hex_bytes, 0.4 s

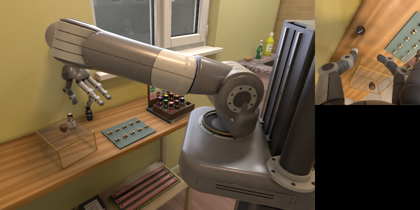R -348 403 844, 6 100 -2, 95 -6 -30, 52, tips 0 -39 176, 30 124 157, 0 37 178, -30 125 157. Base. Camera 543, 0 45 89, 100 1 0

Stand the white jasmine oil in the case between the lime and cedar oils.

68958692A8007F3846A6E800800800800800800800800800800800800800800800
